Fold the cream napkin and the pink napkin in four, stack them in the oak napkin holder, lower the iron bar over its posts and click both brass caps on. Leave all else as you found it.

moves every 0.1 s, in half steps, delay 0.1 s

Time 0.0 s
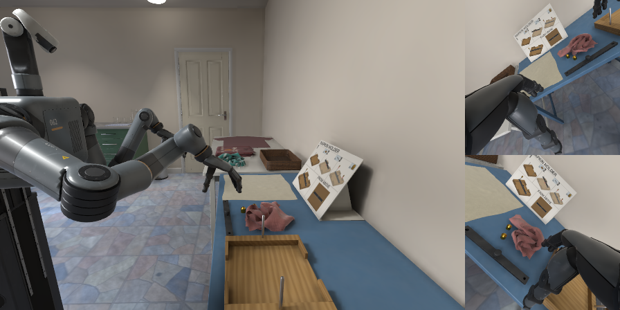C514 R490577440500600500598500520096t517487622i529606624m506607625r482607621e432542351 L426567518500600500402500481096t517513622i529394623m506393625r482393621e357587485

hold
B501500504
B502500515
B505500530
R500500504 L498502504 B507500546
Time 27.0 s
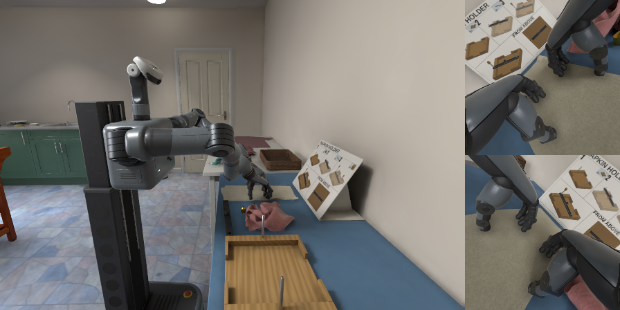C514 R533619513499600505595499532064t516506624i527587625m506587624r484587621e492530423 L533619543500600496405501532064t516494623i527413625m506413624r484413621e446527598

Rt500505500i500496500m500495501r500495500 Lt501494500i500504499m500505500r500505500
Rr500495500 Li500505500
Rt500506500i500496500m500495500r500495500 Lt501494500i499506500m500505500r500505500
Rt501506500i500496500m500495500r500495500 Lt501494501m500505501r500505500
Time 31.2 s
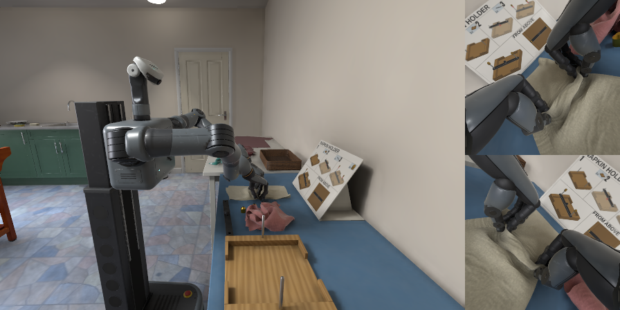C514 R533619513500600506595498532002t517532622i523547624m506554623r487547621e492531423 L533619543500600495405502532000t517469622i523455623m506452623r487452621e446527598

Lt504471488
Lt504470488
R502500496 L500500508
R502472496498500504500 L500474508500498504500
R502444498498500504500 L502444506m500509495
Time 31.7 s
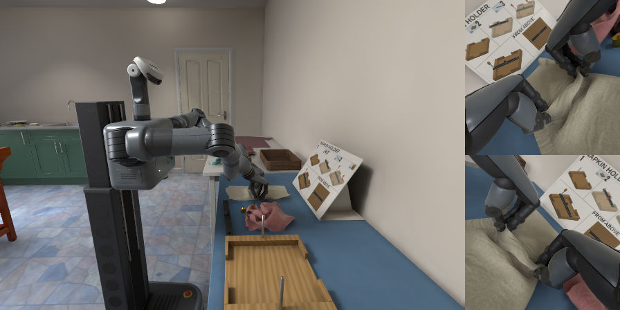C514 R533618513500600505595499532001t517532622i524547624m506553623r487547621e492530423 L533618543499600495405501532000t517467623i523454623m506454624r487452621e445527598

R500422500t503528489e496446492 L500422498
R498422500e494446494 L498422496
R498434502m500494497e492452496 L498434496
R500458504e494472498 L500460498
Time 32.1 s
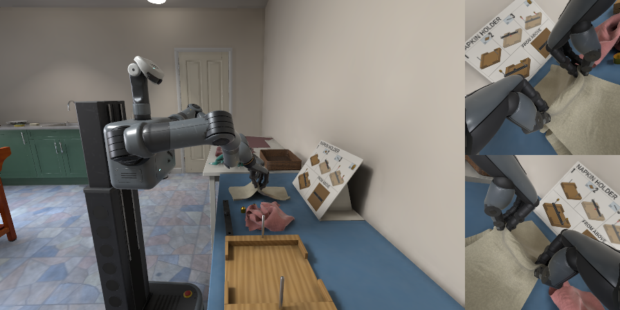C514 R533603513498600505595500532000t517534622i524548624m506552623r487547621e491520421 L533603543499600495405501531000t517467622i523454623m506454624r487452621e441520598

Ri498481490 L502482500
Rt503528488
R500500500
hold
hold
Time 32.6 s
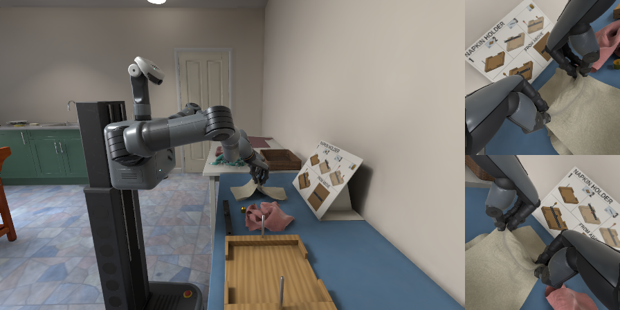C514 R533599514498600505595500532000t517534622i524549624m506552623r487547621e490517421 L533599543499600495405500531000t517467622i523454623m506454624r487452621e439518598

hold
L500500498t503478491i499510495m500502498r500495501
L500498498t501496498i501490501m500485501r498482502
Lt500515501i503471502m500470502r498474501
L500498500t501521501i503472501m500468501r497472500
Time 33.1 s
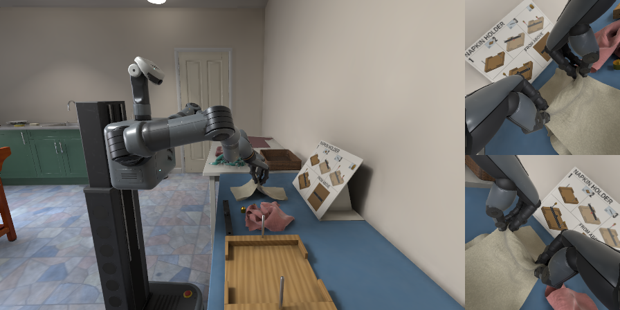C514 R533599514498600505595500532000t517534622i524549624m506552623r487547621e490517421 L533599543499600495405500531000t516464621i524449624m506447624r486442622e439518598

L500500502t500522502r498484498
L498514506t500511500i501488499m500491499r499492499
L497530512
L497536514i500497500r500499500
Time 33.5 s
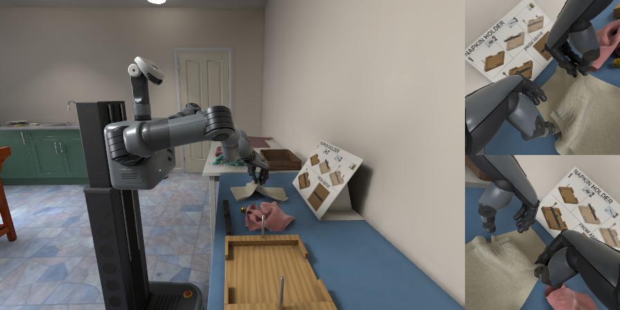C514 R533599514498600505595500532000t517534622i524549624m506552623r487547621e490517421 L533601544499600495405500531049t517486623i526422625m506420624r485421621e439518598

L497532512i500499500
L496520506
hold
L500500500t500499501
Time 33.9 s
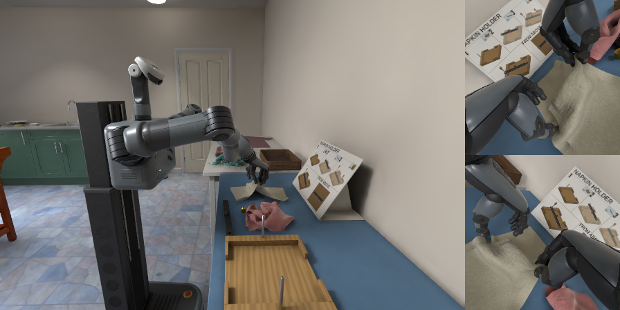C514 R533599514498600505595500532000t517534622i524549624m506552623r487547621e490517421 L532606546499600495405500531051t517487623i527420625m506420624r484420621e440520598

hold
L500504500t500497500i500502500m500502500r500502500
L504526498t500495500i500503500m500501500
L508548494t500498500i500502500m500502500
L508552494t500494500i500503500
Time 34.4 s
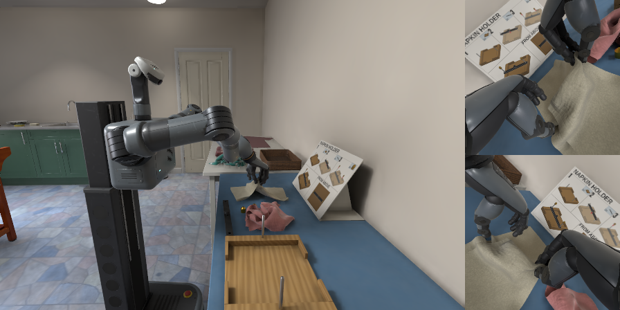C514 R533599514498600505595500532000t517534622i524549624m506552623r487547621e490517421 L533608546499600495405500531047t517485623i526421625m506421624r485421621e441521598

L504546498500500498500t500501500i500499500e522518497
L500540500i500499500e514514499
L498532498i500499500
L498520500
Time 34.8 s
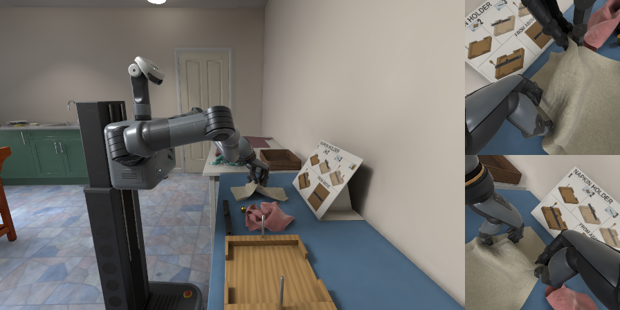C514 R533599514498600505595500532000t517534622i524549624m506552623r487547621e490517421 L534618545499600495405501531044t517483624i526422625m506422624r485422621e446526597

hold
hold
Lt501502501
Lm500499501
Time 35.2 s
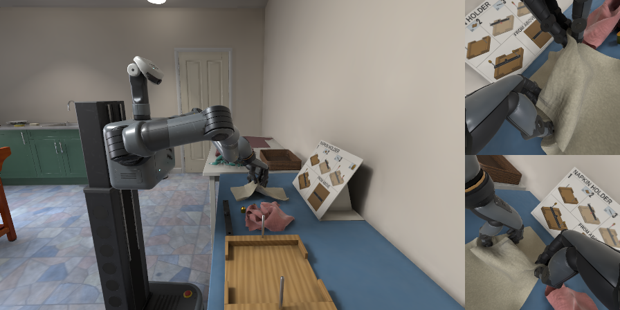C514 R533599514498600505595500532000t517534622i524549624m506552623r487547621e490517421 L534619545500600496405501531045t516484623i526422625m506423624r485422621e446526597

Lt501498501i500503500m500502501r500504500
L498518502498500500500t501496500i500505500m500504501r500505500
Lm500505500r500505500
Lt501495500i500505500m500505500r500505500
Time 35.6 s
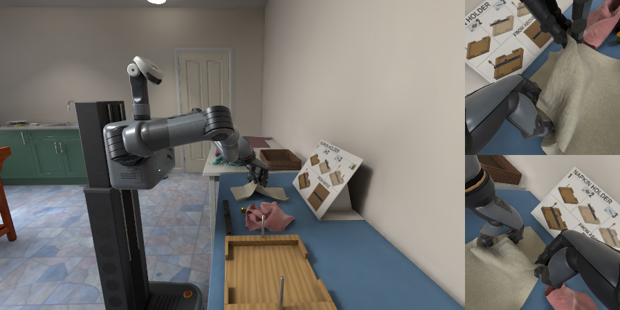C514 R533599514498600505595500532000t517534622i524549624m506552623r487547621e490517421 L534619544500600496405501532042t516483624i526425625m506424624r485426621e446526597

Li500505500m500505500r500506500
Li500505500m500504500r500505500
Lt501495500i500505500m500504500r500506500
Lt502494500i500505500m500504500r500506500
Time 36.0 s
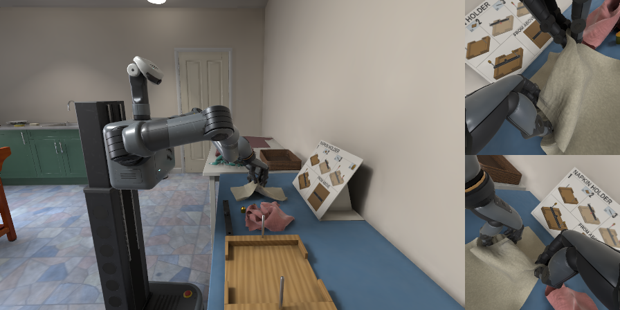C514 R533599514498600505595500532000t517534622i524549624m506552623r487547621e490517421 L534619544500600496405501532036t515483624i526431625m506430624r486432621e446526597

Lt502499500i500505500m500504501r501506500
Li499505500m500504501r501506500
Li499506500m500504501r501506500
Li499506500m500504500r501506500
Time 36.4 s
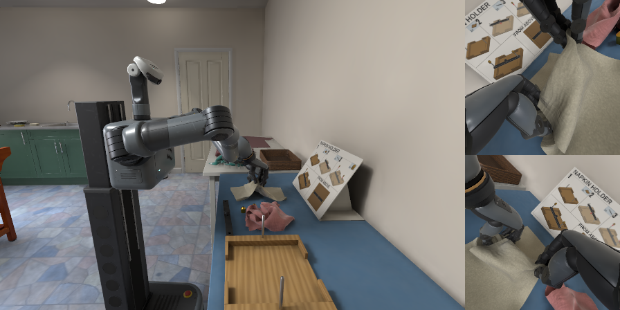C514 R533599514498600505595500532000t517534622i524549624m506552623r487547621e490517421 L534619544500600496405501532031t515483623i525436625m506435624r486439621e446526597

Li499506499m500505500r501506500
Li499507499m500505500r501506500
Li499506499m500504500r501506500
Li500505500m500504500r501506499
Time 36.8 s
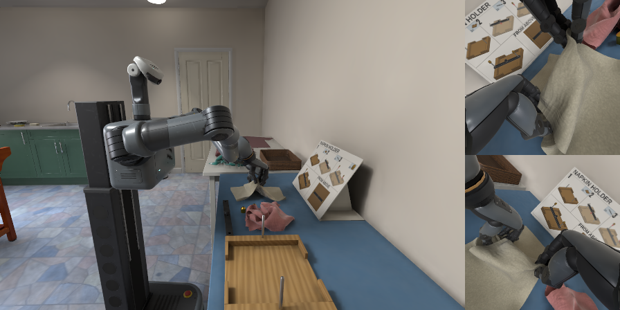C514 R533599514498600505595500532000t517534622i524549624m506552623r487547621e490517421 L534619544500600495405501532025t516483623i524443625m506441624r487447622e446526597

Li500505500m500504500r500505499
Li500505500m500504501
Li499505500m500504501
Li500505499m500504501
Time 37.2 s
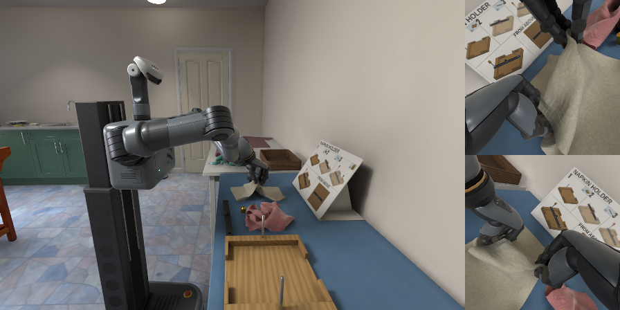C514 R533599514498600505595500532000t517534622i524549624m506552623r487547621e490517421 L534619544500600495405501532020t515483623i524448625m506446624r487452621e446526597

Lm500504500
Li500503499m500504500
Lt502487499i500502499m500500499
Lt503475495i499509496m500503498
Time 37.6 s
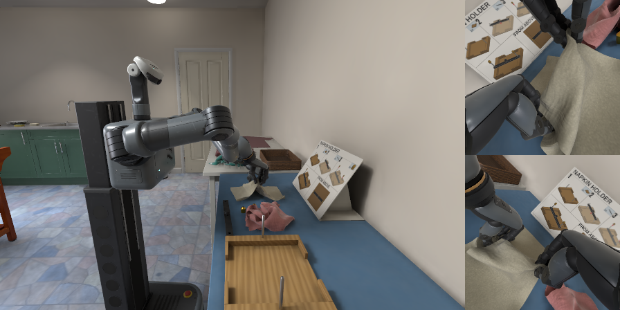C514 R533599514498600505595500532000t517534622i524549624m506552623r487547621e490517421 L534619544500600496405501532014t516483623i524452624m506451624r487452621e446526597

Lt504463490i499515493m500506497
Lt504465489i499515493m500507497
Li499514493m500507498
Lt504469488i499515492m500508497
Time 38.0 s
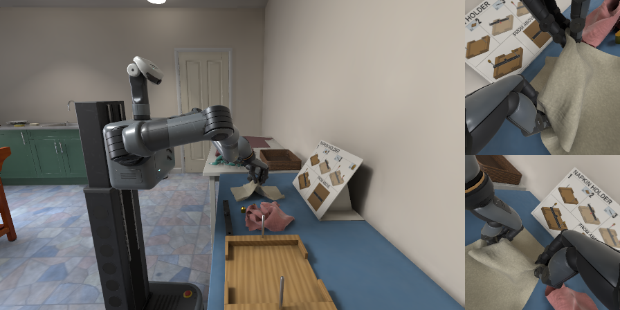C514 R533599514498600505595500532000t517534622i524549624m506552623r487547621e490517421 L533619544499600495405501532000t516471623i523456623m506453622r487452621e446526597

Lt504468488m500509497
hold
Lt504467487
hold
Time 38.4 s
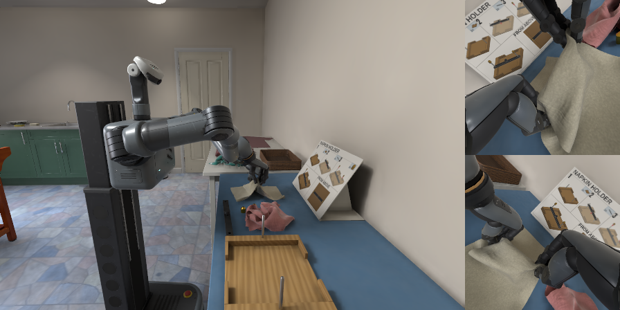C514 R533599514498600505595500532000t517534622i524549624m506552623r487547621e490517421 L534619544500600495405502532000t516471623i523456623m506455623r487452621e446526597

hold
L500488504
L500460504500500504500
L504432502
L500420502500500500500t504467487m500508495
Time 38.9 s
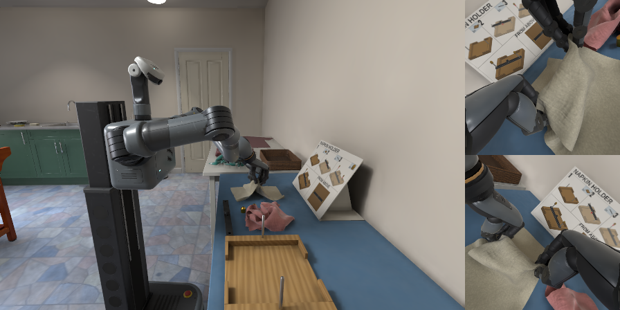C514 R533599514498600505595500532000t517534622i524549624m506552623r487547621e490517421 L534616545499600495405500531000t516471623i523455623m506454624r487452621e445524597

L498426504
L498442506
R500502500 L500468504
L500490500
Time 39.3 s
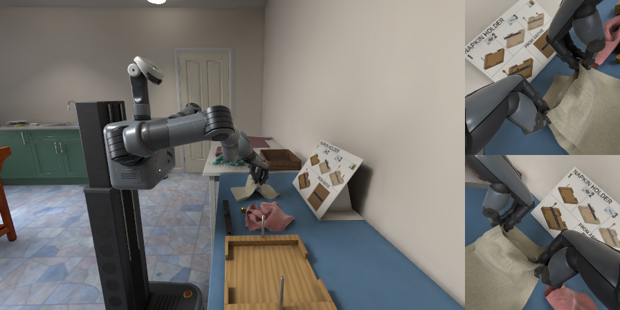C514 R533599514498600505595500532000t517534622i524549624m506552623r487547621e490517421 L534600546499600495405501531000t516470623i523454623m506454624r487452621e439518598

hold
hold
hold
hold
hold
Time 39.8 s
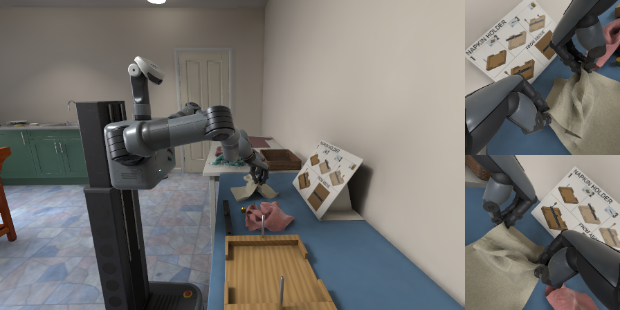C514 R533599514498600505595500532000t517534622i524549624m506552623r487547621e490517421 L534599546499600495405500531000t516470623i523454623m506454624r487452621e439517598

R500474500500500498500 L498474504500500498500
R500444498502500496500 L498444506
R500422494502500496500 L496422506498500496500
R500416492502500496500e485452483 L496416500498500494500
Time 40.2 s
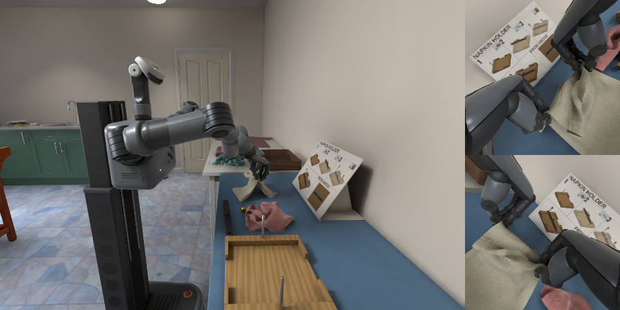C514 R533592514500600505595498532000t517534622i524549624m506552623r487547621e489514419 L534592547500600495405501531000t516470623i523454623m506454624r487452621e436516598

R499414488502500494500 L496414494498500494500
R499414482502500494500 L497414488498500494500
R499418472502500494500 L499418478500500494500
R498422466502500494500e476458461 L498422468500500494500
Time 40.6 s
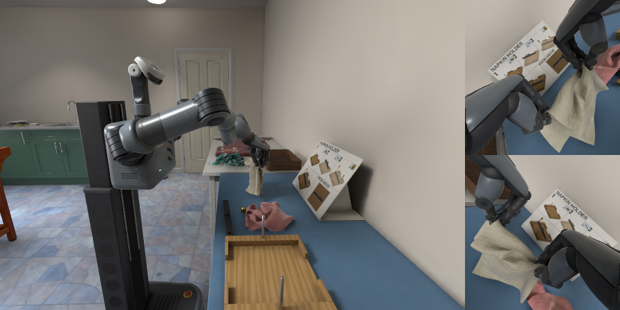C514 R533573511504600507595494532000t517534622i524549624m506552623r487547621e486504414 L533573545505600493405507531000t516470623i523454623m506454624r487452621e429512597

R496436466 L498436464498500496500
R497452474500500498500 L498452470498500496500
R499474486500500498500 L499474484
hold
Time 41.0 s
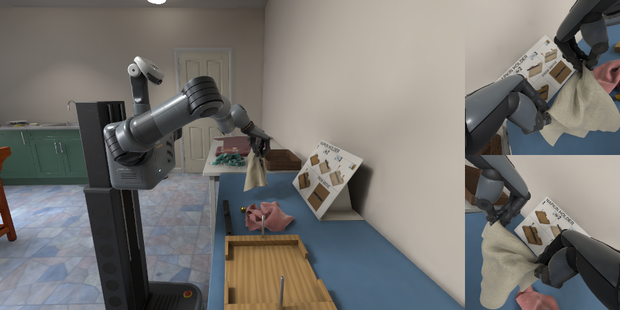C514 R533561504507599508594491531000t517534622i524549624m506552623r487547621e481497406 L533561538508599492406510531000t516470623i523454623m506454624r487452621e428511597

hold
hold
hold
hold
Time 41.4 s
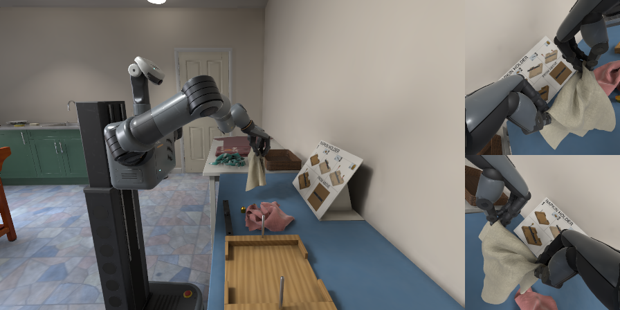C514 R533560504508599508594490532000t517534622i524549624m506552623r487547621e481497406 L533560538508599492406510531000t516470623i523454623m506454624r487452621e428511597

hold
hold
hold
hold
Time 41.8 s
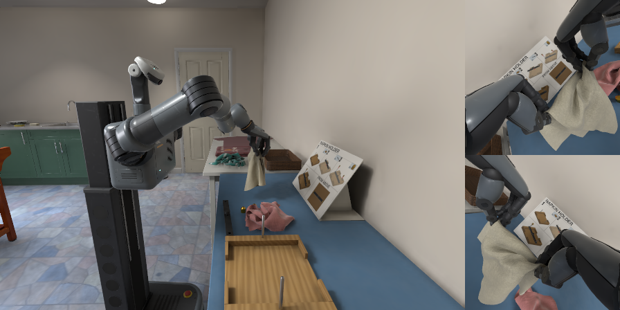C514 R533560504508599508594490532000t517534622i524549624m506552623r487547621e481497406 L533560538508599492406510531000t516470623i523454623m506454624r487452621e428511597

hold
hold
hold
hold
